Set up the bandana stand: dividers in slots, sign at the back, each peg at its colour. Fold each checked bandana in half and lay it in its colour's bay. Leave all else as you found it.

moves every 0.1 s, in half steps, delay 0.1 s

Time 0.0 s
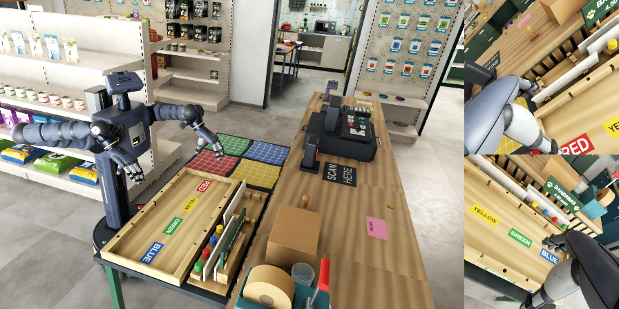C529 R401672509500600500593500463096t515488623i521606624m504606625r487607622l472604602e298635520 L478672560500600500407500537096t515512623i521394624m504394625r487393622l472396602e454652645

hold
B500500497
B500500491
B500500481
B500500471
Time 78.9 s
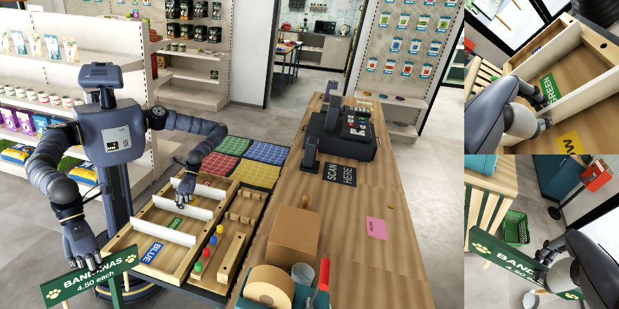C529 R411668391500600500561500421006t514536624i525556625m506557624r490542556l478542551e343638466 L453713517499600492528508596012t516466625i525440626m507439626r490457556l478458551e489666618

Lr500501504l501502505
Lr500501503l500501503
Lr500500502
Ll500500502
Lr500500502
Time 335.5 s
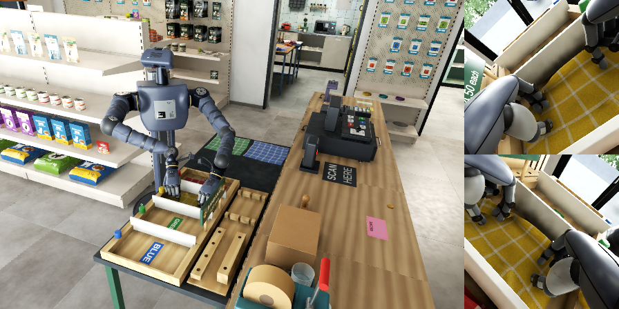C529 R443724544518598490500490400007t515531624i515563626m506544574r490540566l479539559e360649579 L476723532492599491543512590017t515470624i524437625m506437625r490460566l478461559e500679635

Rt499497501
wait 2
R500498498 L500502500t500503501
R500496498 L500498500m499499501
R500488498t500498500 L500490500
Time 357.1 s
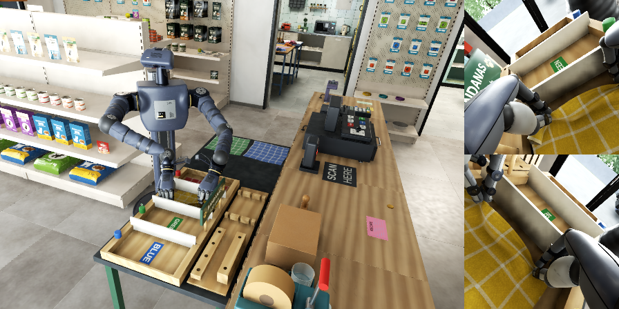C529 R437724535511599491500491400000t515541625i516556626m507543574r490540566l479539560e358647579 L473714524485598490533514593000t516461625i522450626m507452626r490457556l478458551e496673630

Rt500508497i501492497
Rt501518494i503482494m500500497r500500498l500500498
Rt503527490i505476490r500500497l501500497
Rt503530489i505475489m500500497
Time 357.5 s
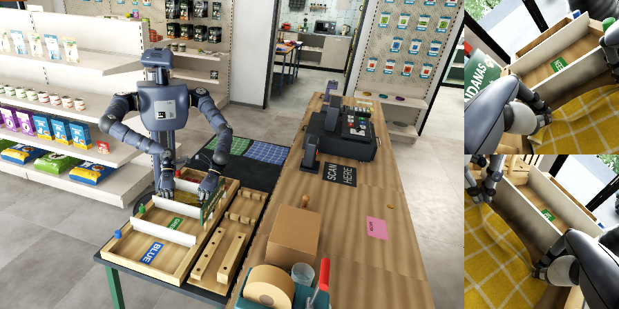C529 R437723535511599491500491400000t515540626i516553626m507543574r490540565l478539559e358647579 L473714524485598490533514593000t516461625i522450626m507452626r490457556l478458551e496673630

Rm500500497r500500497l501501497
Rm500500497r500500497
Rm500500497l500500498
Rm500500497r500500497l500500498
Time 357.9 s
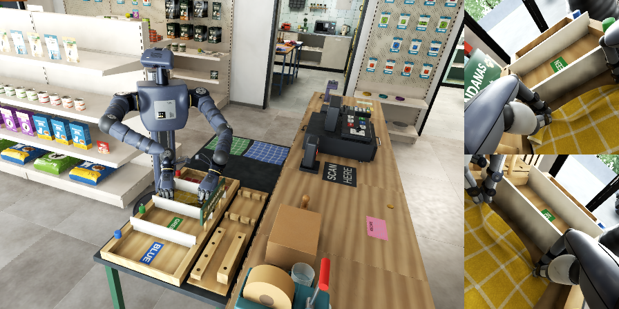C529 R437723535511599491500491400000t515542626i516554626m507543569r490540561l479540555e358647579 L473714524485598490533514593000t516461625i522450626m507452626r490457556l478458551e496673630

Rm500500497l500500498
R500502500m500500497r500501497l500501498
R500500500m500500497l500501498e504490501
R500496500e502490500
R500492500m500501498r499501499l500501498
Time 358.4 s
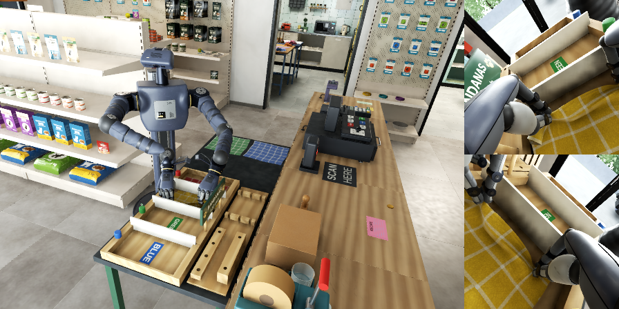C529 R437723535511599491500491400000t515542626i516554626m507544565r490541558l479541552e358646579 L473714524485598490533514593000t516461625i522450626m507452626r490457556l478458551e496673630

R498488500
R500486502r499501499
R500484502r500502499
R501484504500502500500
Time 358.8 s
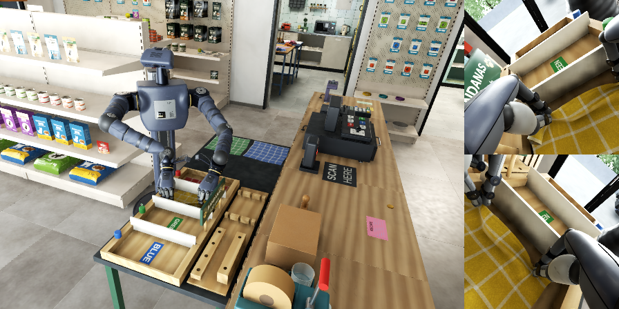C529 R437721535511599491500491400000t515542626i516554626m506545563r490542556l478542551e358645579 L473714524485598490533514593000t516461625i522450626m507452626r490457556l478458551e496672630

R501484506500504498500
R501484506499504498500
R499484506498504500500
R500484508498504500500
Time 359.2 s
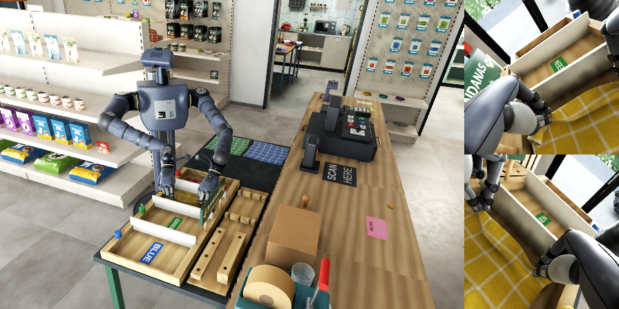C529 R437718536512599490498490400000t515542626i516554626m506545563r490543556l478542550e357643579 L473714524485598490533514593000t516461625i522450626m507452626r490457556l478458551e496672630

R501486506
R501490504500502498500
hold
R500498502500502500500
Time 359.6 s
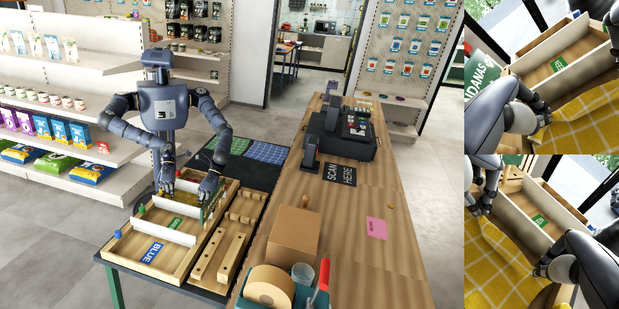C529 R437715538512599489496490401000t515542626i516554626m506545563r490543556l478542550e357642579 L473714524485598490533514593000t516461625i522450626m507452626r490457556l478458551e496672630

hold
R500500500
hold
R500494502
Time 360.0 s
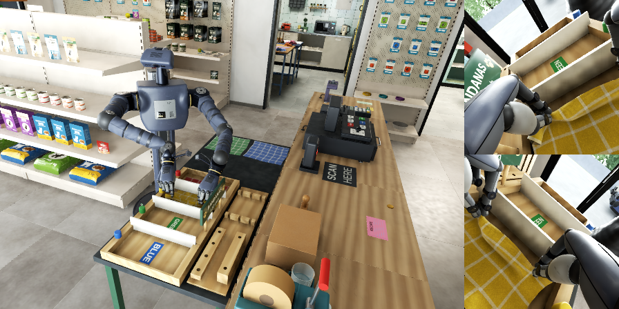C529 R437715538512599489495490401000t515542626i516554626m506545563r490543556l478542550e357642579 L473714524485598490533514593000t516461625i522450626m507452626r490457556l478458551e496672630

R499484504 L501500502502500499500
R500478508500502498500 L503496505
R502480511502504499500e500484502 L504490509503500497500
R503482513505506497500e501482502 L505486512505500495500
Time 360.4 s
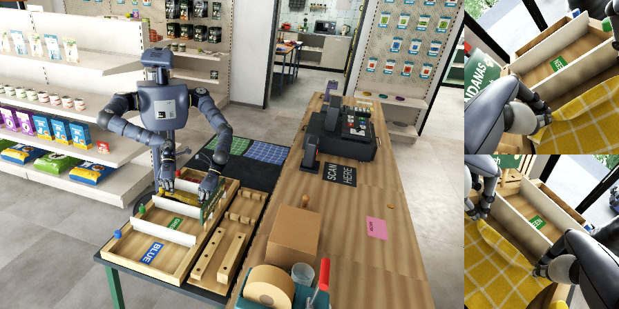C529 R437712539513599489494490401000t515542626i516554626m506545563r490543556l478542550e356640579 L474713525486599492534513593000t516461625i522450626m507452626r490457556l478458551e496672630

R505482515505508497500 L505482512505500495500
R504482517505508497500 L505480514505500495500
R506480518505506497500 L507480516508500494500
R508478520505504497500 L508480518508500494500
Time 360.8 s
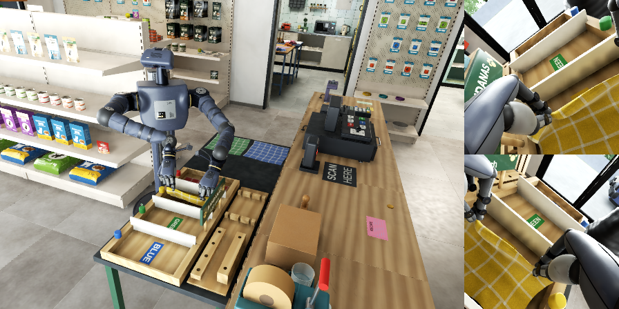C529 R438708542515599492489494401000t515542626i516553626m506545563r490543556l478542550e357637580 L475710528490599496534508594000t517461625i522450626m507452626r490457556l478458551e499670630

R509478523507504497500 L508480520507500496500
R510478527509502498500 L509478525507500497500
R510478527508500500500 L510476527507500497500
R510478527506500499500 L510478527507500497500
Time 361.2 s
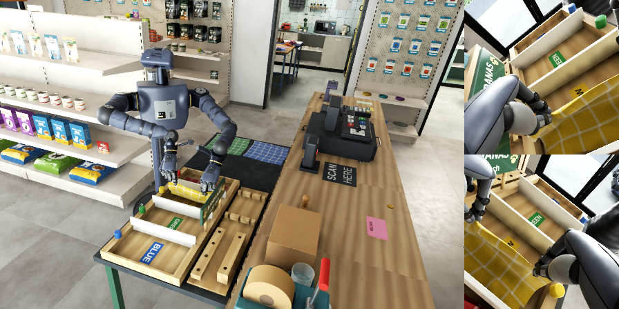C529 R440703547516599497486499401000t515542626i516553626m506545563r490543556l478542550e357635580 L477705533493600501534502594000t517461625i522450626m507452626r490457556l478458551e502668632

R510480527506500499500 L510480527509500498500
R510484527506500499500 L510484527507500497500
R510486527506500499500 L510486527507500497500
R510488527506500499500 L510490527
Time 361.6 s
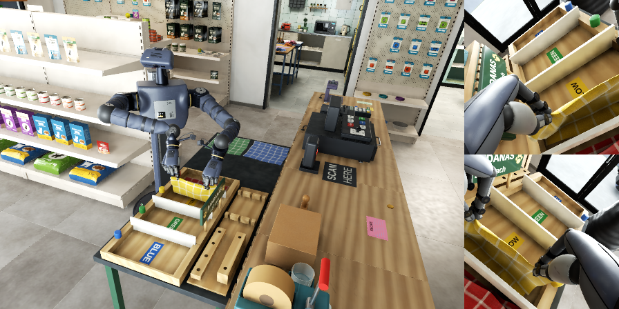C529 R442700553516599501486503401000t515543626i516553626m506545563r490543556l478542550e358633580 L479701539495600506534497594000t517461625i522450626m507452626r490457556l478458551e506666634

R509492525504500499500 L510492527504500499500
R509494525504500499500 L509494525
R509494525e512492503 L509494525504500499500
R509494523504500501500e512492503 L507496524
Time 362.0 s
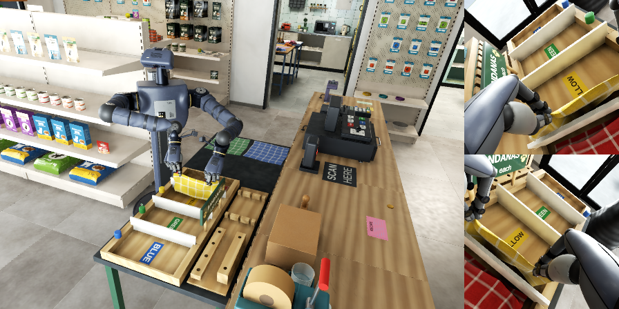C529 R444698559517598504486507401000t515543626i516554626m506545563r490543556l478542550e360633581 L481700544495600508534494594000t517461625i522450626m507452626r490457556l478458551e510666638

R508496520e508494502 L508496520504500499500
R507500516502500499500e506498501 L507500516
R502506511 L504504509
R501510504 L501510504
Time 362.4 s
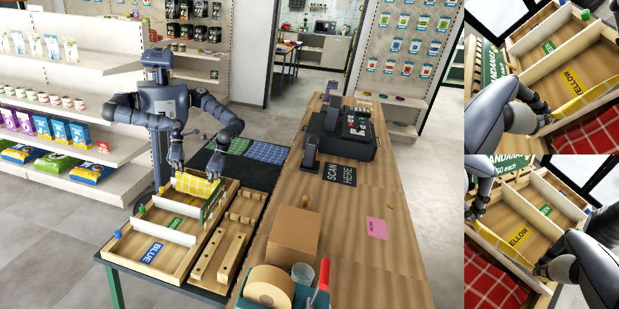C529 R446697563517598506486508401000t515543626i516554626m506545563r490543556l478542550e361631581 L483699548496599511534491594000t517461625i522450626m507452626r490457556l478458551e513666640

R500512502 L500512500
R500512500 L500512500
R498510500 L500512500
R499508498 L498508500
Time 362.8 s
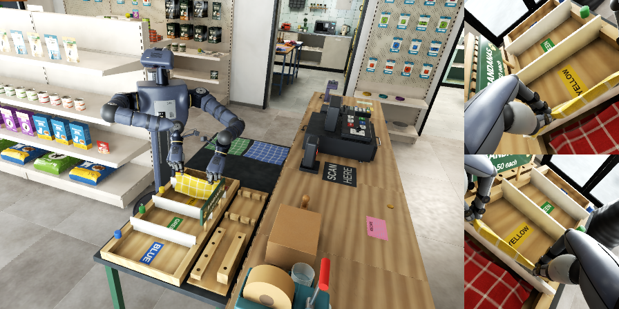C529 R446700563517598506486508401000t515543626i516554626m506545563r490543556l478542550e362633581 L483702549496599511534491594000t517461625i522450626m507452626r490457556l478458551e513667641

R500506500 L498506500
R500504500 L500504500
hold
hold
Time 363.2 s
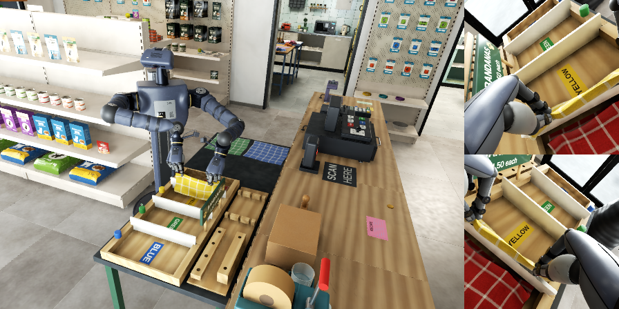C529 R446701563517598506486508401000t515543626i516554626m506545563r490543556l478542550e362633581 L483703549496599511534491594000t517461625i522450626m507452626r490457556l478458551e513668641

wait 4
R499498498 L499496498e500492498
R496496493 L497494495e499490496
R494496490 L496498491
R495500488 L495502486498500500500
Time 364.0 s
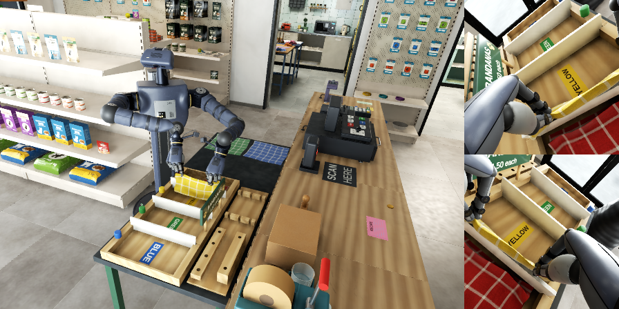C529 R445701562517598506486508401000t515543626i516554626m506545563r490543556l478542550e361633581 L483703548496599511534491594000t517461625i522450626m507452626r490457556l478458551e513667641

R495504485498500500500 L493504484
R494506482498500501500 L494504482498500501500
R494506482498500501500 L492506482498500501500
R492506484 L494506482498500501500
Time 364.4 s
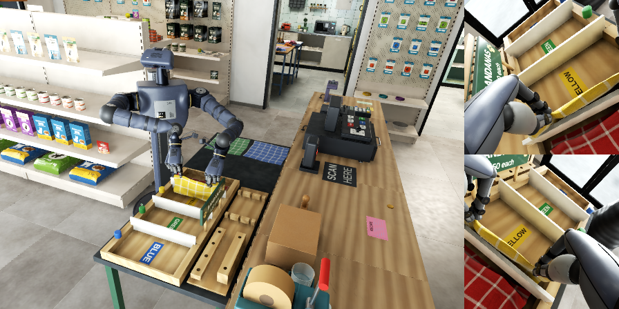C529 R444701559517598505486507401000t515543626i516554626m506545563r490543556l478542550e360634580 L481703545496599510534492594000t517461625i522450626m507452626r490457556l478458551e511667638

R492508484498500500500 L494506482496500499500
R494508482496500499500 L494506482496500499500
R494508482 L493508484498500501500
R493508484498500501500 L493510484498500501500
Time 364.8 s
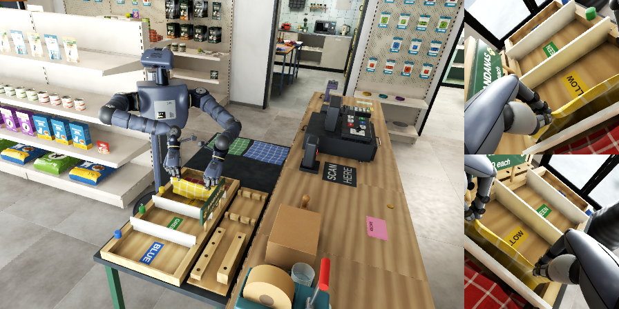C529 R443703555517598503487505401000t515543626i516554626m506545563r490543556l478542550e359635580 L480705541495600508534494594000t517461625i522450626m507452626r490457556l478458551e508667636

R493510484498500501500 L493512484
R495512485 L493512484498500500500
R493512484498500500500 L493512484498500501500
R493512486496500499500e498500500 L493510484496500501500
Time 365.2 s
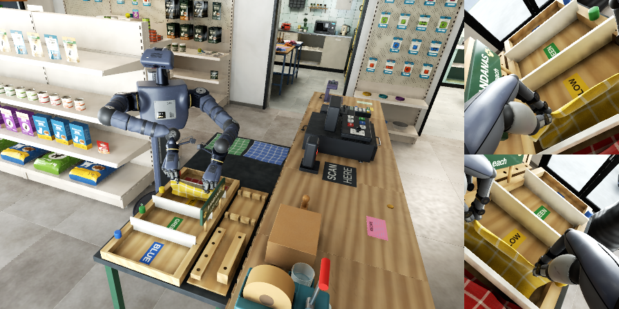C529 R441705552517599502487504401000t515543626i516554626m506545563r490543556l478542550e358637580 L479707537495600506534496594000t517461625i522450626m507452626r490457556l478458551e505668634

R495510486 L495510486
R496508489 L495508488
R496508493 L498506491
R497504495498502501500 L499504494
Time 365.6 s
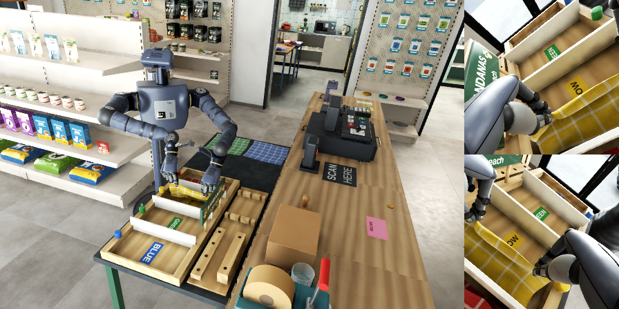C529 R440707549517599500487502401000t515543626i516553626m506545563r490543556l478542550e358637580 L477709534494600505534498594000t517461625i522450626m507452626r490457556l478458551e502668632

hold
R500500500500500500500
hold
hold
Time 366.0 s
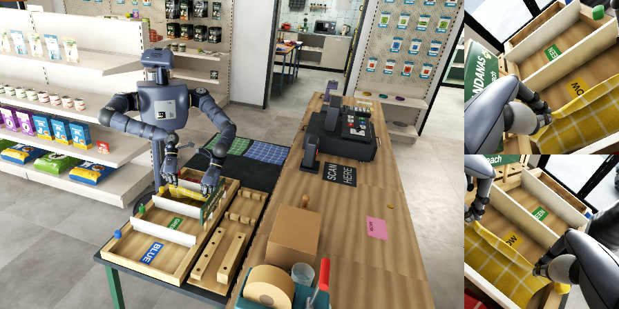C529 R440708548516599499486501401000t515543626i516553626m506545563r490543556l478542550e358638580 L477710533494600504534498594000t517461625i522450626m507452626r490457556l478458551e501668631

hold
R498498500 L499498498498500501500
R497496497 L497496495
R496500493498500501500 L496500493
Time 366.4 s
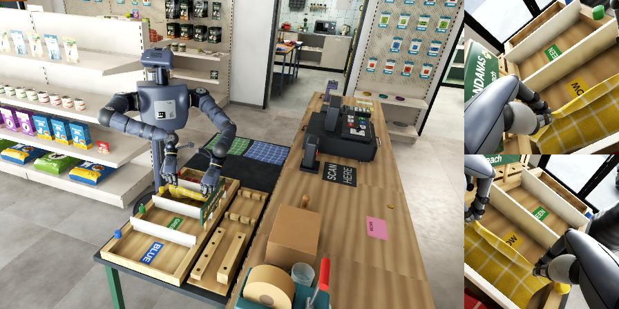C529 R440708548517599499486502401000t515543626i516553626m506545563r490543556l478542550e358638580 L477710533494600504534498594000t517461625i522450626m507452626r490457556l478458551e501668631

R495506488496500501500 L495506488498500501500
R495512486496500501500 L495512485496500501500
R496514483496500501500 L495514485496500501500
R495514485496500501500 L493514484496500501500
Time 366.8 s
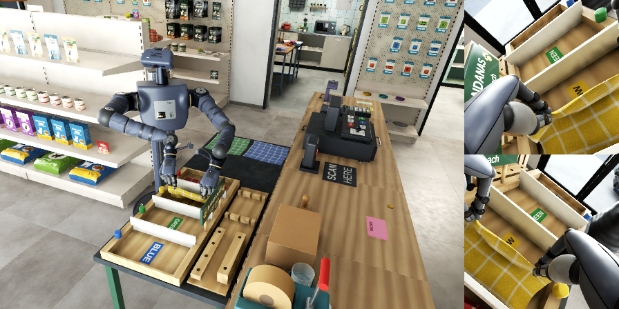C529 R439709545516599497486499401000t515543626i516553626m506545563r490543556l478542550e357638579 L476711531493600502534501594000t517461625i522450626m507452626r490457556l478458551e499669630

R495514486496500499500 L493514486496500501500
R495514488496500499500 L495514488496500501500
R495514488494500501500 L496514489495500503500
R496512489494500501500 L496512489495500503500
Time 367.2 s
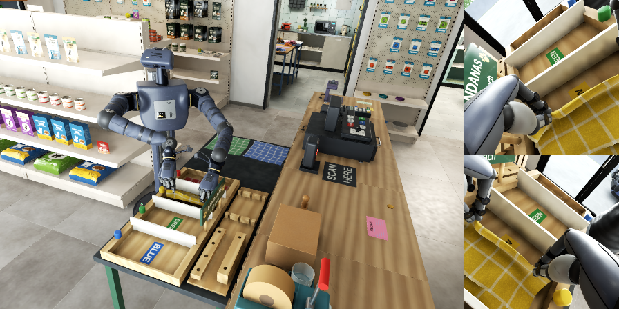C529 R438712542516599494486496401000t515543626i516553626m506545563r490543556l478542550e357640579 L475714528492600499534504594000t517461625i522450626m507452626r490457556l478458551e496670629

R496512491496500501500 L498512491496500501500
R496512493496500501500 L496512491494500501500
R496512493496500501500 L496512491
R497512493496500501500 L498510491496500501500
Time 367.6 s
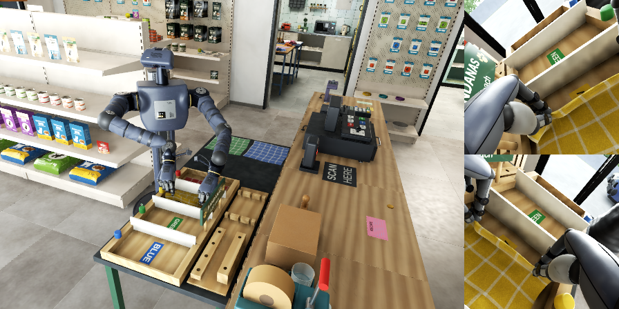C529 R437715540515598490486493401000t515542626i516553626m506545563r490543556l478542550e358642579 L474717525491599496534507594000t517461625i522450626m507452626r490457556l478458551e494672628

R497510493496500499500 L497510493496500501500
R499506496 L499508496
R499504498498500501500 L499504498
hold
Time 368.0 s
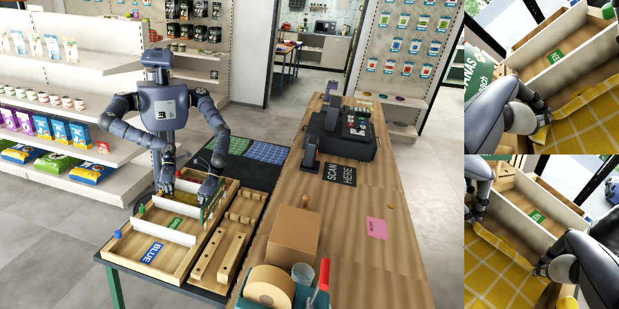C529 R437717538515598488487490401000t515542626i516553626m506545563r490543556l478542550e358644579 L474719524490599493534510594000t517461625i522450626m507452626r490457556l478458551e493673628

hold
hold
R500492502e502490500 L501492502
R501484506502500499500e496482501 L501486504
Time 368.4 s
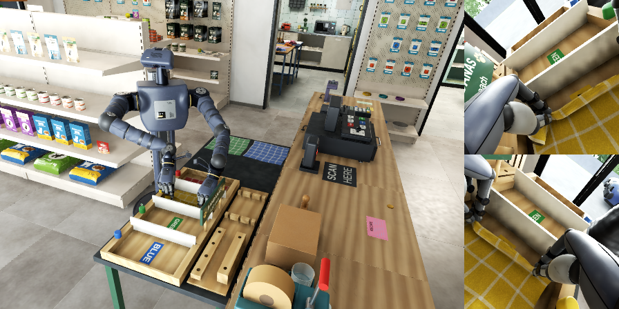C529 R436717538514598487487489401000t515542626i516553626m506545563r490543556l478542550e358644579 L474719523490599493534510594000t517461625i522450626m507452626r490457556l478458551e493673628

R504478511 L504478509502500500500
R505476514504500499500 L505476514504500499500
R505474514 L507474516504500499500
R505472514504500499500 L505474515504500499500
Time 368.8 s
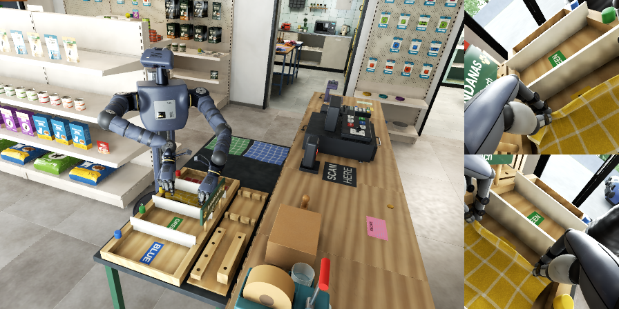C529 R437714540515598489487491401000t515542626i516553626m506545563r490543556l478542550e358641579 L474715525490599494534509594000t517461625i522450626m507452626r490457556l478458551e495671629

R507472516506500499500 L508472518504500499500
R508472518506500499500 L506472520505500497500
R509474523506500499500 L509474523507500497500
R511476525506500499500 L509476525507500497500
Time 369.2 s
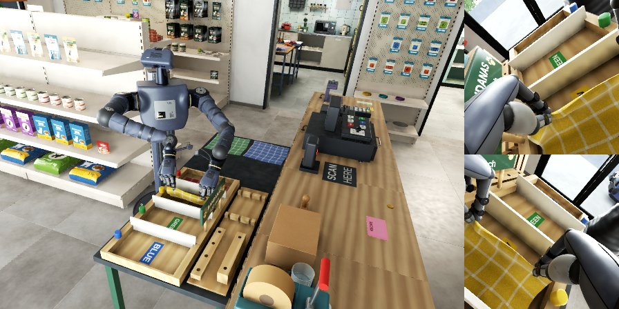C529 R438708544516599493487495401000t515542626i516553626m506545563r490543556l478542550e357638580 L476710529492600498534505594000t517461625i522450626m507452626r490457556l478458551e499670631

R510478527508500500500 L510478527507500497500e526484512
R510478527508500500500 L510478527507500497500
R510478527506500499500 L512478527509500498500
R510480527506500499500e505484503 L508480527507500497500
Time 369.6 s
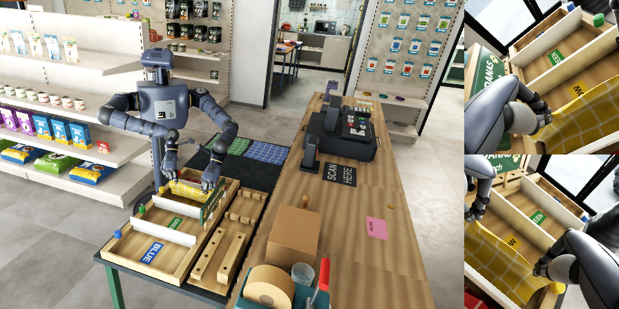C529 R441703549516599498487500401000t515543626i516553626m506545563r490543556l478542550e358635580 L478705535494600502534500594000t517461625i522450626m507452626r490457556l478458551e504667633

R509484525506500499500e505484503 L508486527507500497500
R509490525506500499500 L509490525
R509494525 L511492525504500499500
R509494525504500499500 L509494525
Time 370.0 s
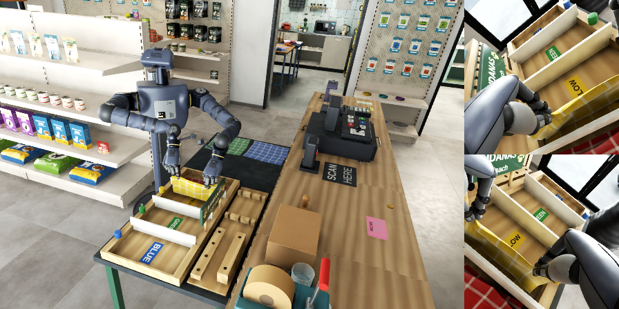C529 R443700555517599502487505401000t515543626i516554626m506545563r490543556l478542550e359633580 L480701540495600507534495594000t517461625i522450626m507452626r490457556l478458551e508665636

R509494525 L509494525504500499500
R509494525504500499500 L509494525
R509494523 L509496523502500499500
R508498518 L508500518502500499500
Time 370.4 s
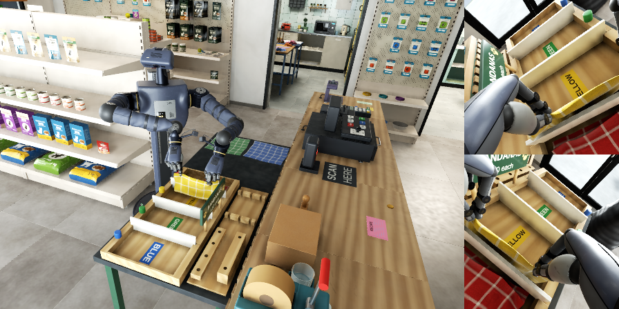C529 R444698560517598505487507401000t515543626i516554626m506545563r490543556l478542550e360632581 L482700546496599509533493594000t517461625i522450626m507452626r490457556l478458551e512665639

R505504512502500500500 L505504512
R503508507 L503508507502500500500
R500510502 L500510502
R498512500 L498510500
